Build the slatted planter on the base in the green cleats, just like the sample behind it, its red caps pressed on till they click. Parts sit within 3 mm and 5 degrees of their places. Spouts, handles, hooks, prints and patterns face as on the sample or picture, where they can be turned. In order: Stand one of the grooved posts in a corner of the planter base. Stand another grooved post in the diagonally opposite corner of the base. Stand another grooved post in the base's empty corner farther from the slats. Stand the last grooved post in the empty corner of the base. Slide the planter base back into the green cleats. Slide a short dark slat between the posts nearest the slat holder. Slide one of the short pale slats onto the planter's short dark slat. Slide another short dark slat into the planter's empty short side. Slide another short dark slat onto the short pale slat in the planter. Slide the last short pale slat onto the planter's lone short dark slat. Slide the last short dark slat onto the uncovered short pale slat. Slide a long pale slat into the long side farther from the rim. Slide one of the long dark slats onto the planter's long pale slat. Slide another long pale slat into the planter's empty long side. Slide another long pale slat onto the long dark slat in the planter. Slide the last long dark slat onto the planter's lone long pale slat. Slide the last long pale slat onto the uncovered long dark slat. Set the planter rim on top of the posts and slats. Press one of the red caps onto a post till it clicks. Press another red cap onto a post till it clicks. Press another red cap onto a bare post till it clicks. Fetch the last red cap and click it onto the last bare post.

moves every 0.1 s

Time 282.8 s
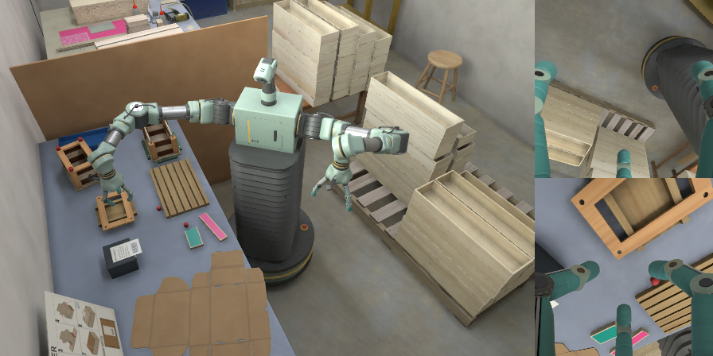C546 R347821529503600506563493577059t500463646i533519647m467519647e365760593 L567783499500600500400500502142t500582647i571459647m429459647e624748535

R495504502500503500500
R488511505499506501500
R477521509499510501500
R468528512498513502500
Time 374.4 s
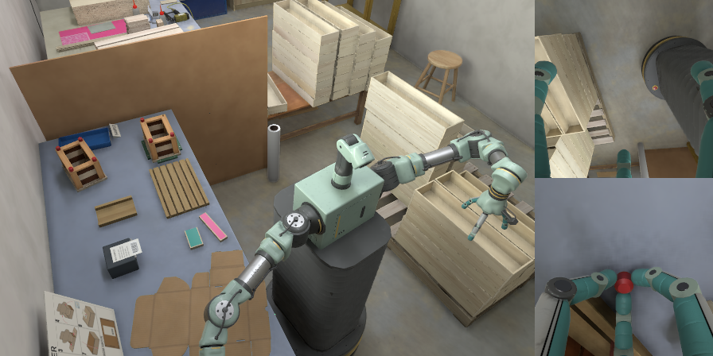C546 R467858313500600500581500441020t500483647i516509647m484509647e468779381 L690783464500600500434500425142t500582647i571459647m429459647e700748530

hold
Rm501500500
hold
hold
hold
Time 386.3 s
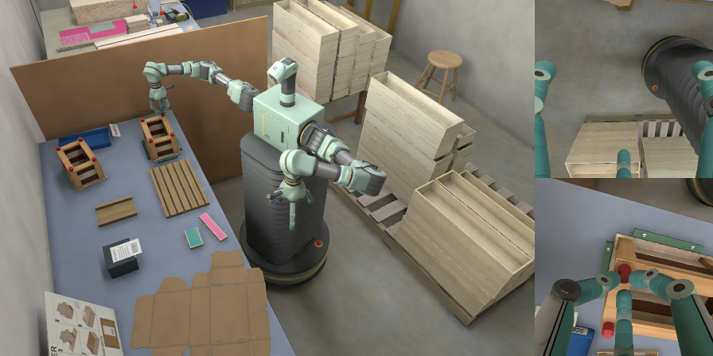C546 R362823687500600500515500401011t500488647i512507647m488507647e427778713 L524783481500600500414500552142t500582647i571459647m429459647e591748483

R501503501t500505500i495497500m504497500
R501506500t500505500i495497500m504498500
R501508500t500505500i495497500m505498500
R502509500t500505500i499500500m505498500
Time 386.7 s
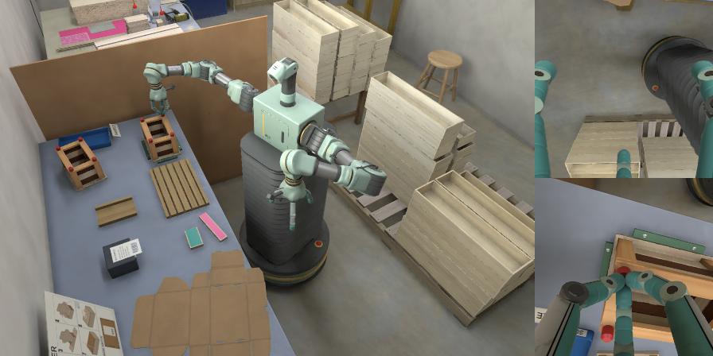C546 R362824687500600499515499401003t500492647i509505648m491505647e427779713 L525783481500600500414500552142t500582647i571459647m429459647e591748483

R501512501t500506497i491495495m508496496
R501514501
R501515501
hold
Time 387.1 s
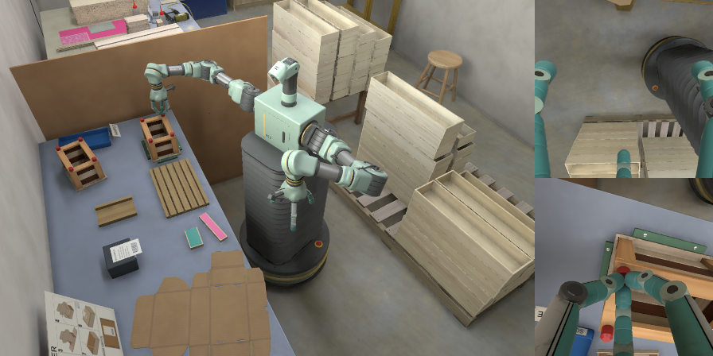C546 R363825687498600500515500401003t500491647i509504647m491504647e427779713 L525783481500600501414499552142t500582647i571459647m429459647e590748483

hold
hold
R501504502t500505497i493497496m506498496e501504500
R501496502t500498499i499501498m500501498
R500493502t500490500i507505500m493505500
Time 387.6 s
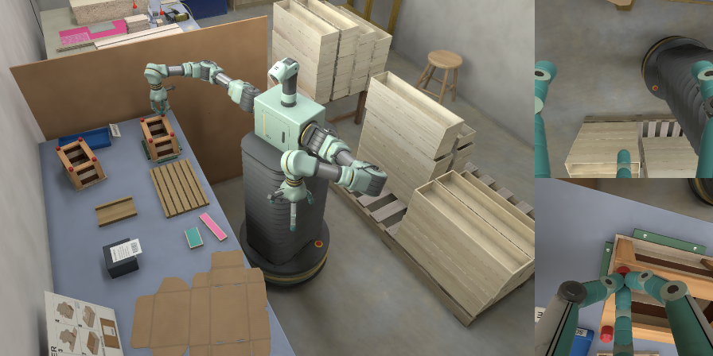C546 R363825687500600500515500401003t500491646i509504646m491504646e426779713 L525783481500600500414500551142t500582647i571459647m429459647e590748483

Rt500487501i510506501m490506501
R502498501i510506501
R503504500t500495500i505503500
R503510500
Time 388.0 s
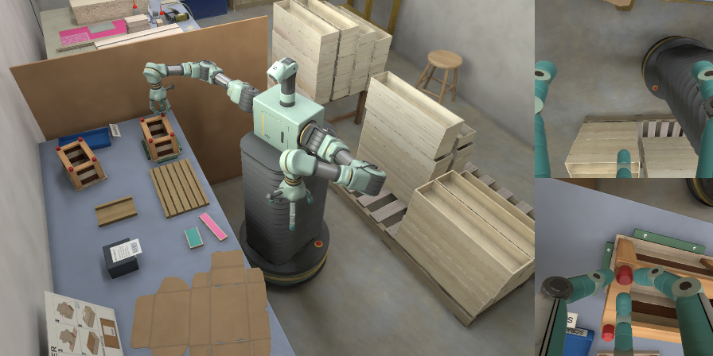C546 R362824687500600500515500401026t500479647i518510647m482510647e427779713 L525783481500600500414500551142t500582647i571459647m429459647e591748483

R501512500m499501500
R501509500
R501504500
hold
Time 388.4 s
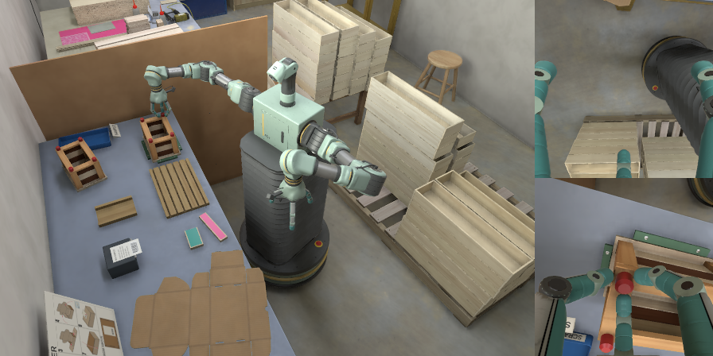C546 R362828687500600500515500401027t500479647i518510646m481511647e427780714 L524783481500600500414500552142t500582647i571459647m429459647e591748483

hold
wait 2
Rt500504500i497498500m504498500
Rt500505500i496498500m505497500
Ri496498500
